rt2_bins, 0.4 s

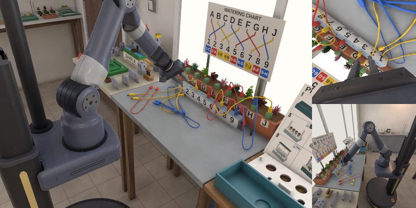R 618 117 931, 66 -16 -73, -51 62 -60, 26. Base. Camera -159 -787 1532, 48 70 -53, 83 -55 1

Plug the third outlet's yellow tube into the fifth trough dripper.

0 112 138 127 65 154 194 195 128 128 128
